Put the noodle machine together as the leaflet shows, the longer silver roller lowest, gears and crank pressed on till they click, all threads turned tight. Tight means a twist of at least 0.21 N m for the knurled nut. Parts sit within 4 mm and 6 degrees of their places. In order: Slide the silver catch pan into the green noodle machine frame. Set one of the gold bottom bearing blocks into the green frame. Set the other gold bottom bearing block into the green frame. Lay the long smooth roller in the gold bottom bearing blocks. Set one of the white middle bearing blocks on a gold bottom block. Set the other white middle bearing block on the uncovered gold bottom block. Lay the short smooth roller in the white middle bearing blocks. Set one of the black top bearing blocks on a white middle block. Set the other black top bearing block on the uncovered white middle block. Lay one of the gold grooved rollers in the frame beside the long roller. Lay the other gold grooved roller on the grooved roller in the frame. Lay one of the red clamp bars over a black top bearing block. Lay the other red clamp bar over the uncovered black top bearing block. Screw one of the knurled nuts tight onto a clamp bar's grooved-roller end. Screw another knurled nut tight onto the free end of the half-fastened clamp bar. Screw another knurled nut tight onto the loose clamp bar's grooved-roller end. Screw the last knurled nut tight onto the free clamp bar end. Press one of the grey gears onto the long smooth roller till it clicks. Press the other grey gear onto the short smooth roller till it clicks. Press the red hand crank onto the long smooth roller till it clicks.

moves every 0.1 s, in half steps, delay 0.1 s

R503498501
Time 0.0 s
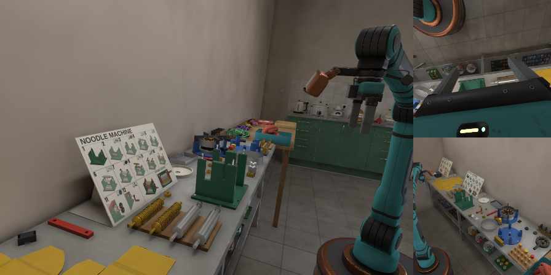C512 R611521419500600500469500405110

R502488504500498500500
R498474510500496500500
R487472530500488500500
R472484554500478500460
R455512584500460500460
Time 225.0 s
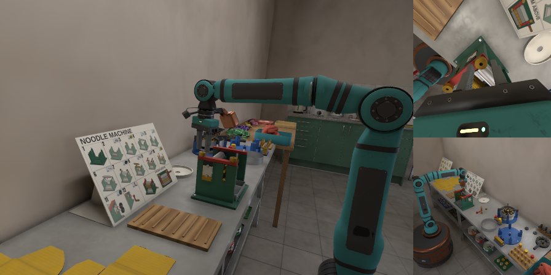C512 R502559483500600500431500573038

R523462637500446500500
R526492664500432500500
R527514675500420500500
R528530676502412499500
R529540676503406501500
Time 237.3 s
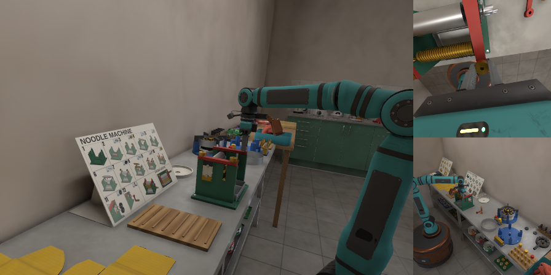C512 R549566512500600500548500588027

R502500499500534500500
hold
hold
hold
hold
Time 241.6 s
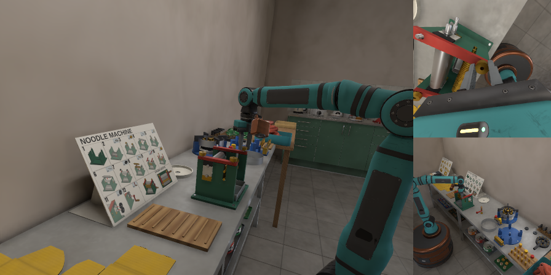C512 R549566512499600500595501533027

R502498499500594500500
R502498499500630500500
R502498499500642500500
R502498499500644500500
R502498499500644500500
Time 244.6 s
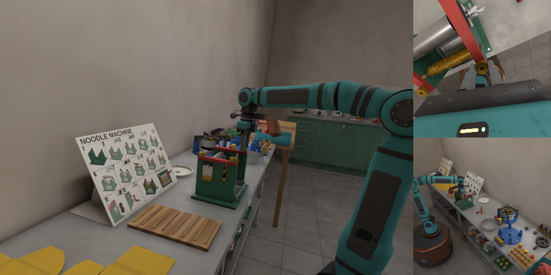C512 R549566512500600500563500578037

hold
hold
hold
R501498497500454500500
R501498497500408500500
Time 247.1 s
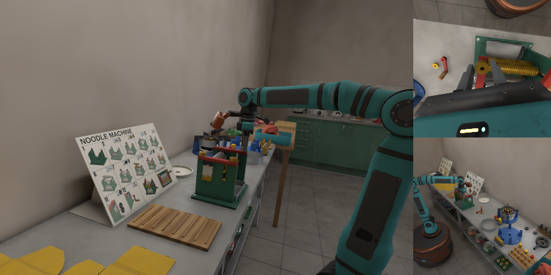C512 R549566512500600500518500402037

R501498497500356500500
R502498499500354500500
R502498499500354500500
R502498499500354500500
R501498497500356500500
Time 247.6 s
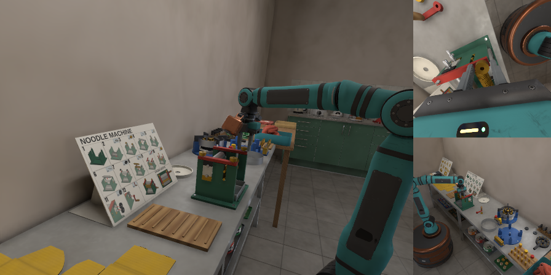C512 R549566512499600500594501466037

R501498497499384498500
R502498499499422498483
R502498499499458498500
R502498499500482500500
hold
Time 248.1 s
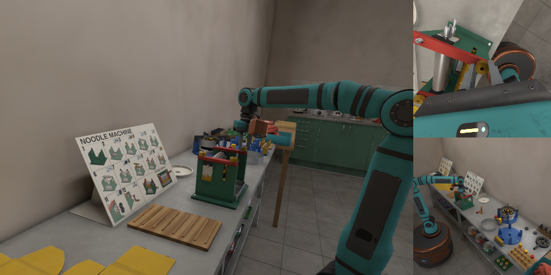C512 R549566512500600500595500530027

hold
R501498497500500500492
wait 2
R501498497500546500500
R501498497500594500500
R501498497500630500500
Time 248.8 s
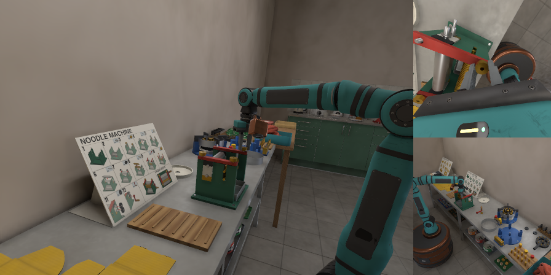C512 R549566512500600500599500511027

R501498497500640500500
R501498497500644500500
R501498497500644500500
R501498497500646500500
R501498497500644500500
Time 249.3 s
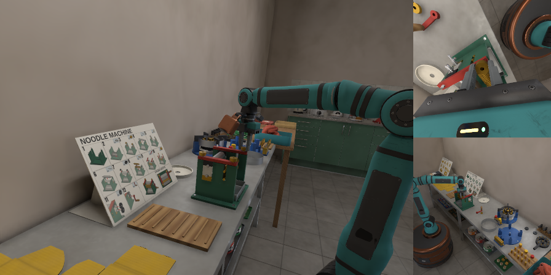C512 R549566512500600500561500421027

R501498497500646500500
R502498499500644500500
R502498499500646500500
R502498499500646500500
R502498499500646500500
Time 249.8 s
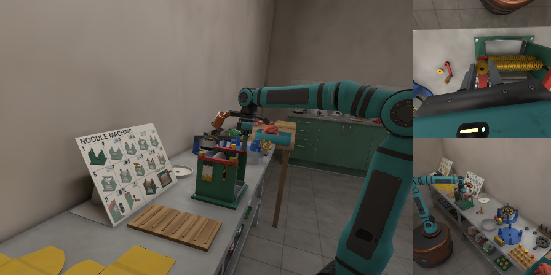C512 R549566512500600500463500407027

R502498499500644500500
R502498499500644500500
R502498499500644500500
R502498499500646500500
R502498499500646500500
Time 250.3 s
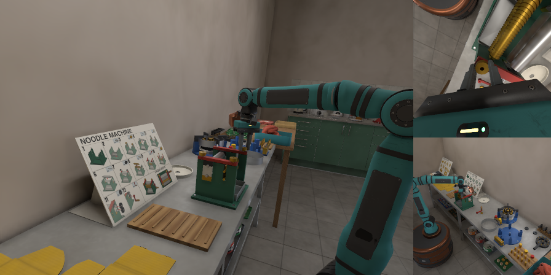C512 R549566512500600500401500485027

R502498499500646500500
R502498499500644500500
R502498499500644500500
R502498499500644500500
R502498499500646500500
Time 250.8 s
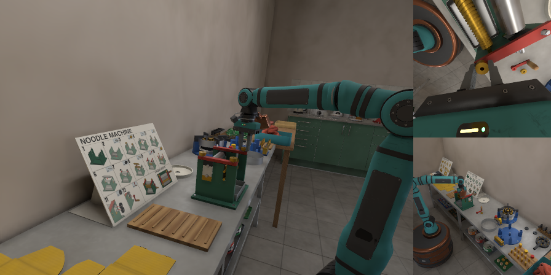C512 R549566512500600500437500578027

R502498499500646500500
R502498499500646500500
R502498499500646500500
R504498498500644500500
R504498498500618500500
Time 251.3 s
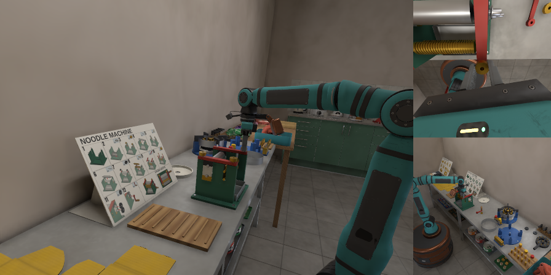C512 R549566512500600500536500593027

R504498498498580501510
R504498498498542501500
hold
hold
hold
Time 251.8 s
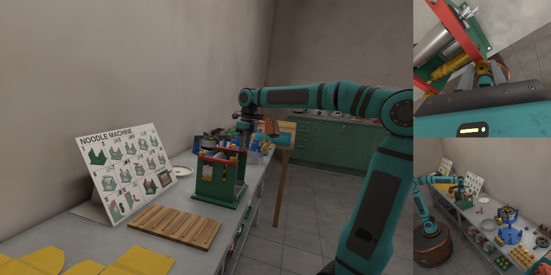C512 R549566512500600499567501575037

hold
R501498497502454499500
R501498497502408499500
R501498497500370500500
R501498497500358500500
R502498499500356500500
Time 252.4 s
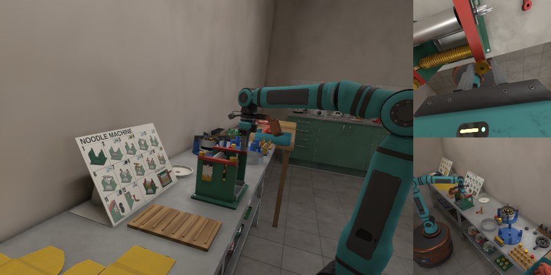C512 R549566512500600500522500597037

R502496499501354502500
R501496497501354502500
R501498497501354502500
R501498497502356499500
R502498499502356499500
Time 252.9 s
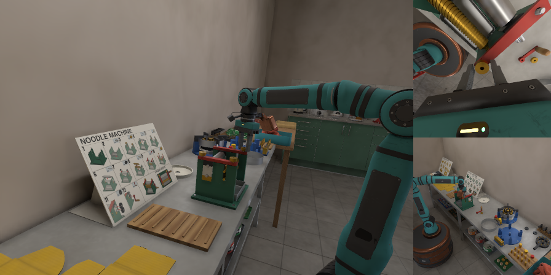C512 R549566512500600499427500568037

R502498499503356501500
R502498499501354502500
R501498497501354502500
R501498497500354500500
R501498497500356500500
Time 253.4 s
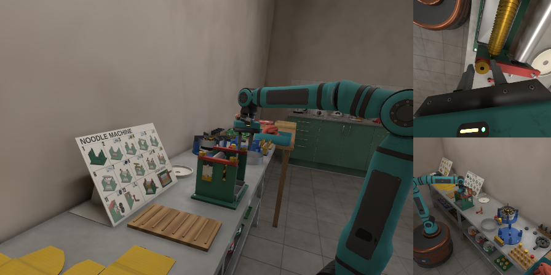C512 R549566512500600500404500471037

R502498499500356500500
R502496499501356502500
R502496499499354503500
R501496497498354501500
R501498497500354500500
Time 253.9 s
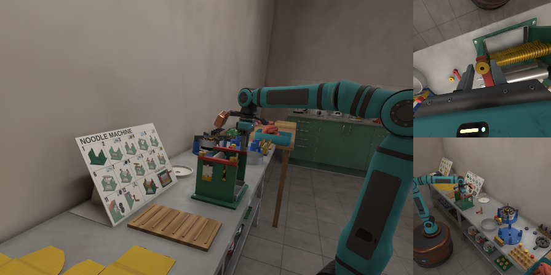C512 R549566512500600500476500403037

R501498497500356500500
R504498498500356500500
R502498499500356500500
R502498499500354500500
R501498497500354500500
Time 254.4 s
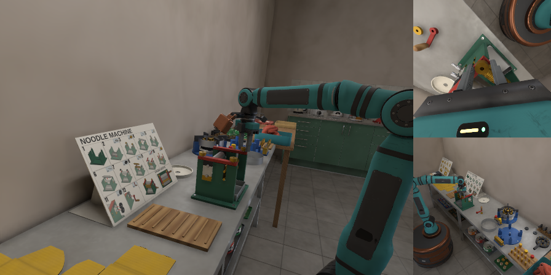C512 R549566512500600501572501430037

R501498497500354500500
R501498497499356498500
R502498499499384498500
R502498499499422498483
R502498499500458500500
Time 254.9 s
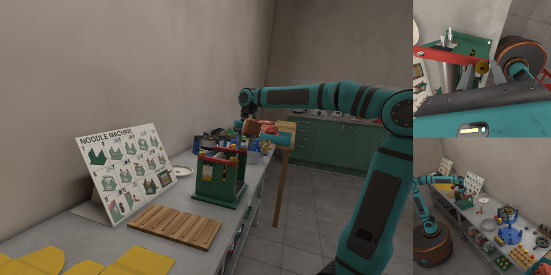C512 R549566512500600500598500520036

hold
hold
R502498499500500500492
hold
hold
R502498499500546500500
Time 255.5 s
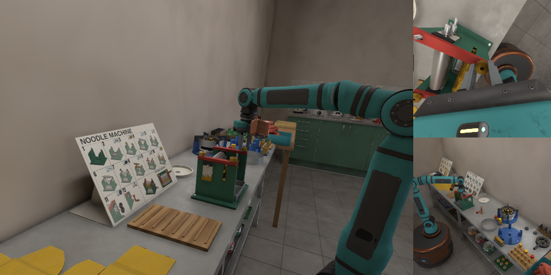C512 R549566512500600500595500532027

R502498499500592500500
R502498499500628500500
R502498499500640500500
R502498499500644500500
R502498499500646500500
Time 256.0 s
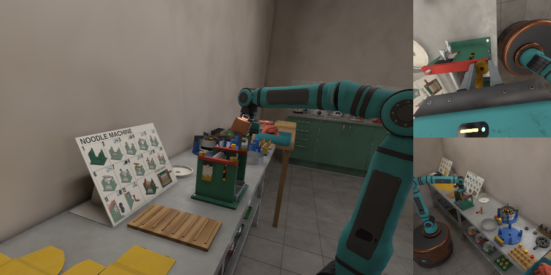C512 R549566512500600500588500453027

R502498499500646500500
R502498499500646500500
R502498499500644500500
R502498499500644500500
R502498499500644500500
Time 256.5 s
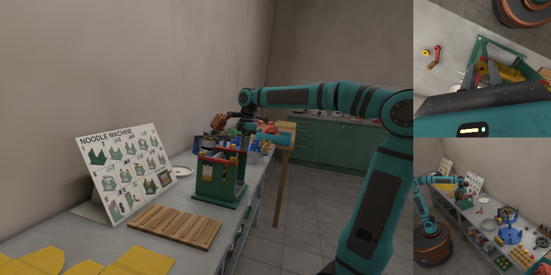C512 R549566512500600500504500400027

R502498499500646500500
R502498499500646500500
R502498499500646500500
R502498499500644500500
R502498499500644500500
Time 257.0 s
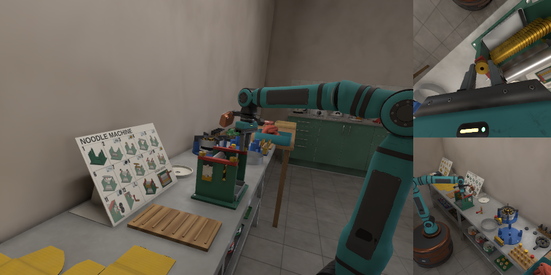C512 R549566512500600500416500446027

R502498499500646500500
R502498499500646500500
R502498499500646500500
R502498499500644500500
R502498499500644500500
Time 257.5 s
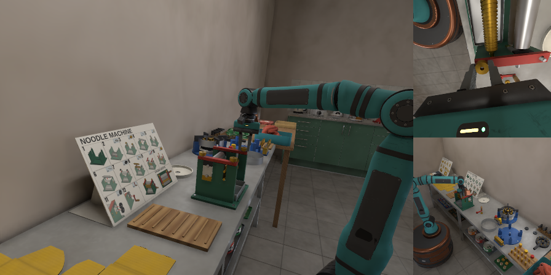C512 R549566512500600500411500546027

R502498499500644500500
R502498499500646500500
R502498499500646500500
R502498499500646500500
R502498499500644500500
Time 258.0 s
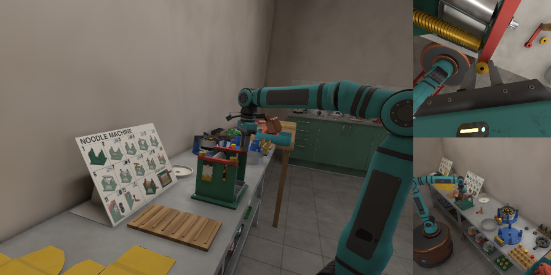C512 R549567512500600500495500600027

R502498499500644500500
R502498499500618500500
R502498499500580500510
R502498499500542500500
hold
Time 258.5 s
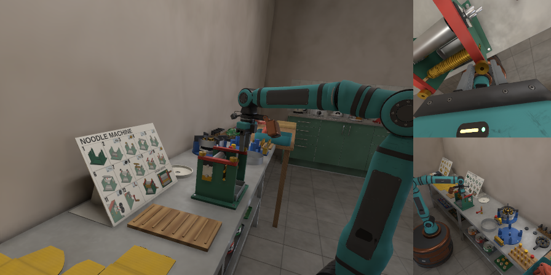C512 R549567512500600500564500576037

hold
hold
hold
R501498497500454500500
R501498497500408500500
R501498497500372500500
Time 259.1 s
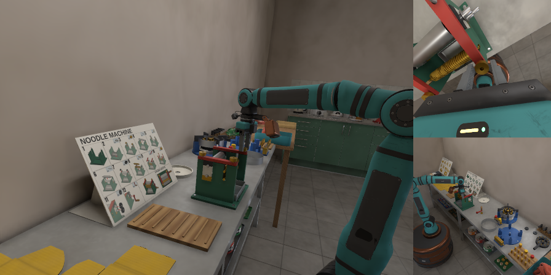C512 R549567512500600500557500582037

R501498497500360500500
R501498497500358500500
R502498499500358500500
R502498499500358500500
R504498498500356500500
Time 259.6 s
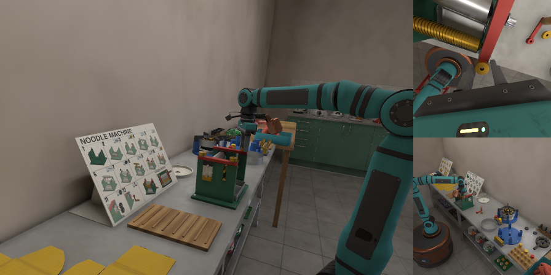C512 R549567512500600499462501593037

R503498497501356502500
R501496497501356502500
R501496497501356502500
R502498499503356501500
R502498499501358502500
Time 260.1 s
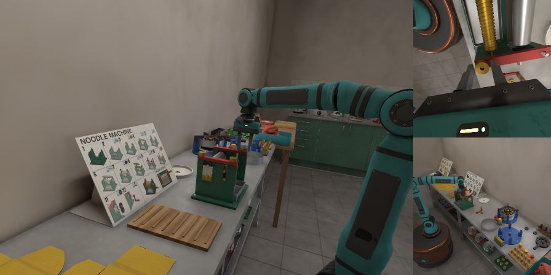C512 R549567512500600499401500515037

R502498499501358502500
R501498497500358500500
R501498497500356500500
R501498497500356500500
R502496499501356502500
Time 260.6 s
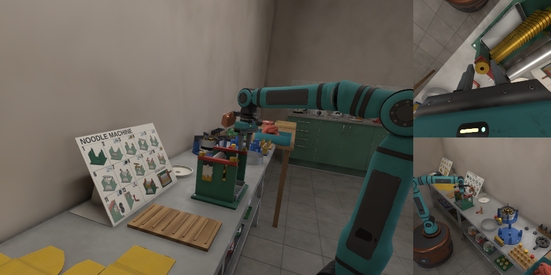C512 R549567512501600500436500423037

R502498499501356502500
R504498498499364503500
R501498497500396500500
R501498497500432500483
hold
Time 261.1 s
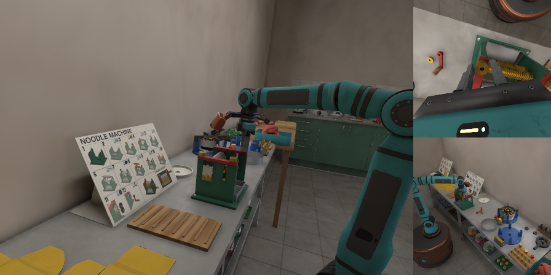C512 R549567512500600501523501403037

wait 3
R502498499500500500492
hold
hold
R502498499500544500500
R502498499500588500500
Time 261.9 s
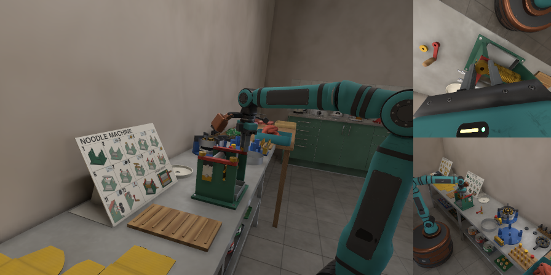C512 R549567512500600501531501405027

R502498499500624500500
R502498499500634500500
R502498499500638500500
R502498499500638500500
R502498499500640500500
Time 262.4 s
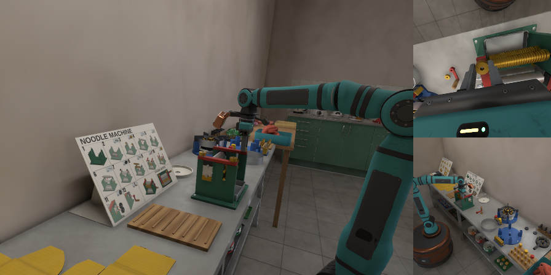C512 R549567512500600500447500415027

R502498499500642500500
R502498499500644500500
R502498499500646500500
R502498499500646500500
R502498499500646500500
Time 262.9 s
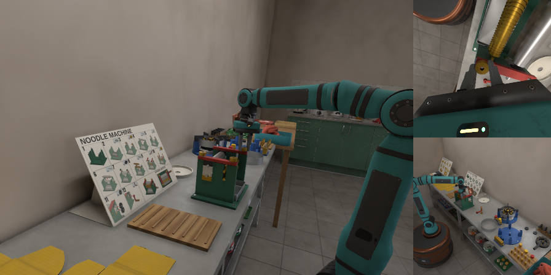C512 R549567512500600500400500501027

R502498499500646500500
R502498499500646500500
R502498499500640500500
R502498499500608500500
R502498499500568500500
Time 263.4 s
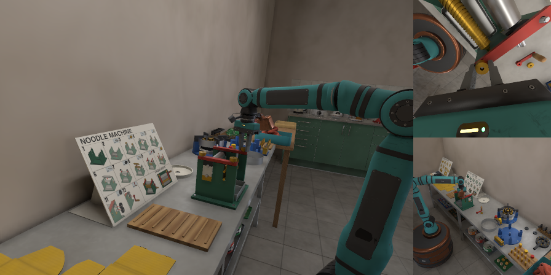C512 R549567512500600500449500586027

R502498499500534500500
hold
hold
hold
hold
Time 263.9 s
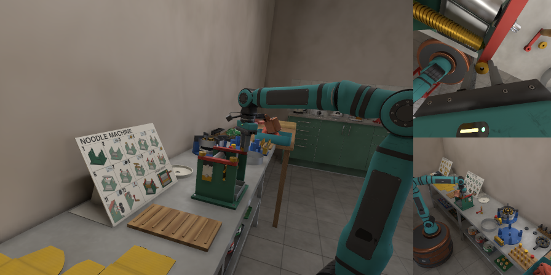C512 R549567512500600500467500594027

R501498497500504500511
hold
hold
hold
hold
hold
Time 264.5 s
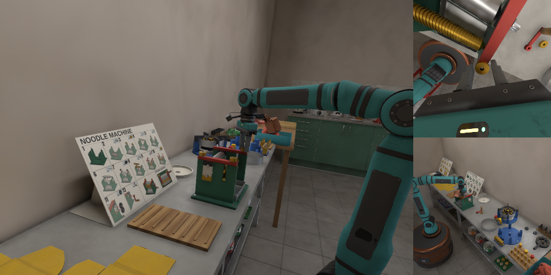C512 R549567512500600500469500595038

R502476499
R502456504
R498442521500496500500
R495446546500492500512
R491474586500482500500
R486504623500472500500
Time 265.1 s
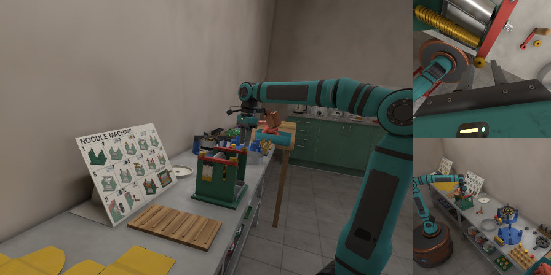C512 R548559516500600500466500594048

R484532648500464500500
R483552657502458499500
R484566659503452501500
R484578654503450501500
R484590648503450501500
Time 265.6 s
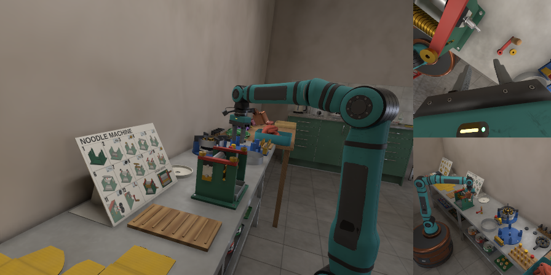C512 R544567547500600499442501581050

R484602639503452501500
R487614620503458501500
R489620597503464501500
R494606564503474501500
R496584535502482499500
